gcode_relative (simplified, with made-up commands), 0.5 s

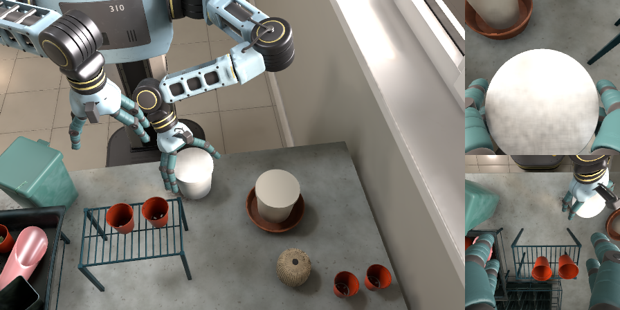R 494 33 314, 0 0 -100, 0 100 0, 112, tips 19 -66 131, 19 66 131, -19 66 131, -19 -66 131. L 445 175 75, 46 35 -82, 61 -80 0, 112, tips 19 71 128, 19 -71 128, -19 -71 128, -19 71 128. Camera 993 212 905, -57 7 -82, 13 99 -1

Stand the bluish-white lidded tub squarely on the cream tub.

T2 G91 G1 X0.0 Y0.0 Z0.0 A0.0 B0.0 C0.0 S98.5
T2 M100 (thumb) 0.0 0.9 -0.3
T2 M100 (index) 0.0 -3.1 -0.6
T2 M100 (middle) 0.0 11.5 -0.3
T2 M100 (ring) 0.0 -14.0 -0.4
